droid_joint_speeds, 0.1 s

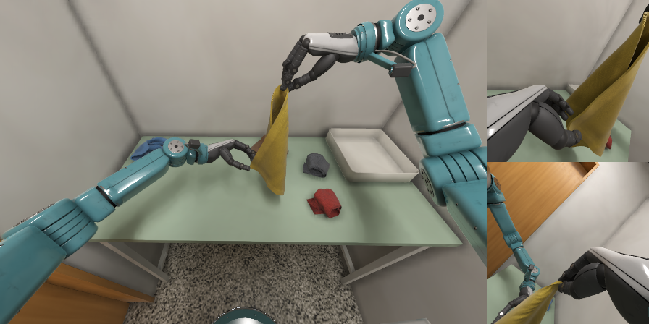R joints 73 35 -26 85 110 -79 -38, 530 -138 1206, 10 57 -82, 14 81 57, 0, tips 16 41 124, 22 52 126, 6 42 122. L joints 61 21 -64 70 119 -41 6, 531 -60 966, -45 -81 -37, -87 49 1, 32, tips 15 -24 124, 21 -70 125, 4 -70 125. Torso joints 309. Base. Head -5 46. Camera 148 -7 1366, 69 -6 -72, -9 -100 0

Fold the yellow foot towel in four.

[0.00, 0.00, 0.00, 0.00, 0.00, 0.00, 0.00, 1.00, 0.000, 0.000, 0.000, 0.000, 0.000, 0.000, 0.000, 0.000, 0.000, -0.08, -0.03, -0.05, 0.09, -0.08, 0.13, 0.04, 0.67, 0.000, 0.000, 0.000, 0.000, 0.000, 0.000, 0.000, 0.000, 0.000, 0.000, 0.000, 0.000, 0.00, 0.00, 0.00]
